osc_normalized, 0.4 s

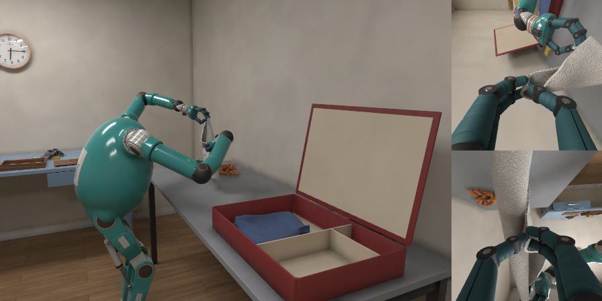R 485 -59 265, 1 92 -40, -100 2 0, 0, tips 0 -7 143, 12 7 145, -12 7 145. L 497 28 432, 47 -84 -28, -1 32 -95, 0, tips 0 5 142, 12 -6 144, -12 -7 144. Base. Camera -251 -1803 608, 42 89 -18, 90 -43 0

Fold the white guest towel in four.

[-0.015, -0.022, 0.014, -0.030, -0.004, -0.001, 1.00, 0.000, 0.000, 0.000, 0.000, 0.000, 0.000, 0.000, 0.000, 0.000, -0.016, 0.008, -0.013, -0.212, 0.303, 0.094, 1.00, 0.000, 0.000, 0.000, 0.000, 0.000, 0.000, 0.000, 0.000, 0.000, 0.000, 0.000, 0.000]
